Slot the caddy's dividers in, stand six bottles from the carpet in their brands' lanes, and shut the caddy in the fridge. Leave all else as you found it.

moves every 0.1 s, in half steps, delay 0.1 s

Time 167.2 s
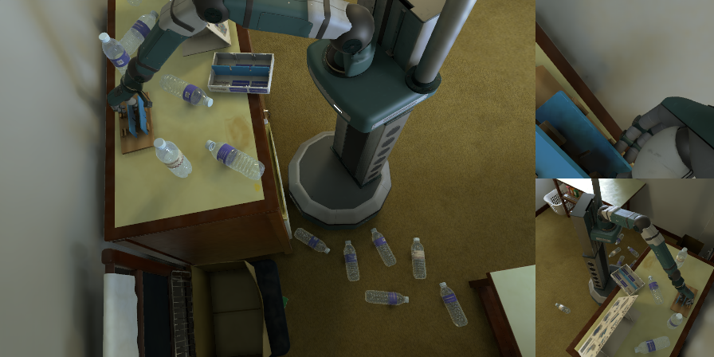C569 R351748415486598515402489482021t515529624i521565625m504565626e456645415

Ri500496500m500494500
Rt500505500i500496500m500494499
Rt500504500i500496500m500494500
Rt500504500i500496500m500494500
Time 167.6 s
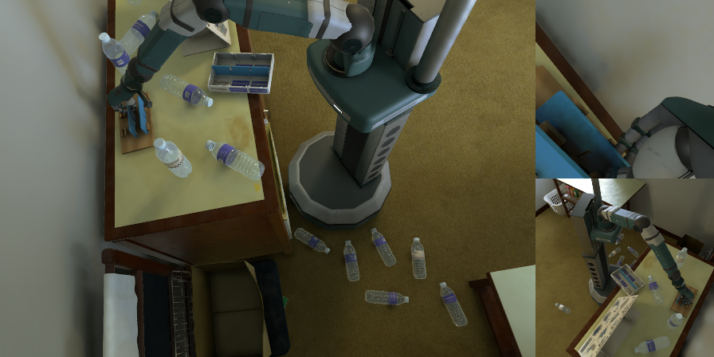C569 R351747415486598515402489482007t516536625i521559625m504557625e456645415

Rt500505500i500495500m500495500
Rt500501500i500495500m500498500
Rt500500499i500495500
Rt500502499m501498499
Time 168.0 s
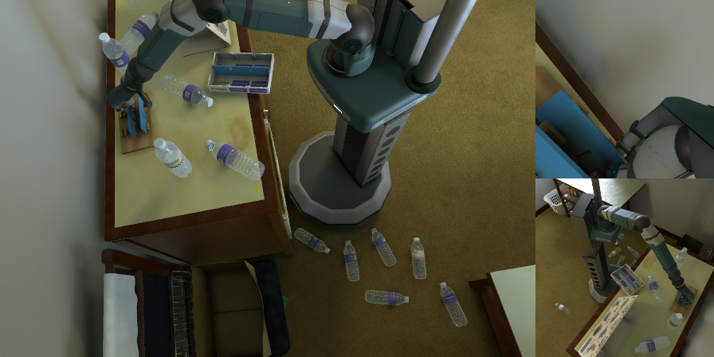C569 R351747415486598515402489482002t515537625i521554625m504554626e456645415

Rt500507498i499498499m501496498
Rt501512497i499497498m501496498
Rt501515496i499495497m500495498
Rt501513496
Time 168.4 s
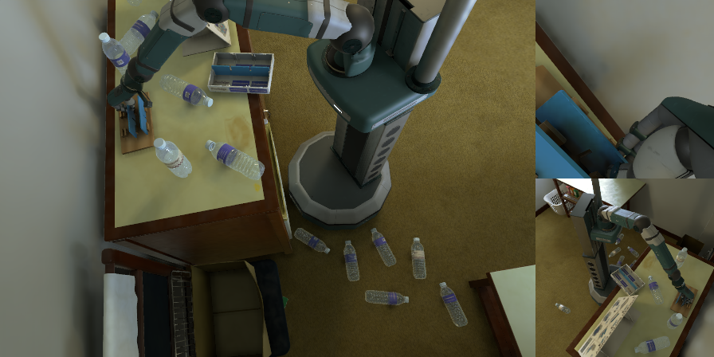C569 R351748415486598515402489482000t515539624i521553625m504554626e456645415

Rm500494497
Ri500494498
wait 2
R500494500
R500488500
